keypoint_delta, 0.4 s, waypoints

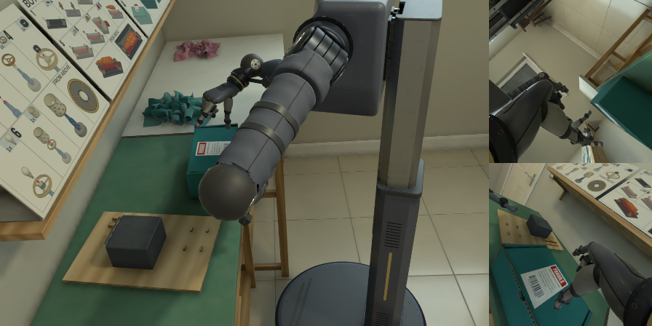R -163 716 1226, -34 90 -27, -71 -43 -55, 72, tips 15 -12 123, 15 105 124, 6 44 74, -10 41 66, -21 39 59. L -59 728 1043, -50 11 86, -83 -35 -43, 71, tips 15 12 123, 15 -105 123, 6 -43 74, -10 -40 66, -22 -39 59. Base. Camera 881, -5 58 82, 100 9 0

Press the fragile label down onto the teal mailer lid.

R491489589500502501489496503t500500500i500500500m500500500r500500500l500500500 L500500500496499499504502503t500500500i500499500m500500500r500500500l500500500 B500500500
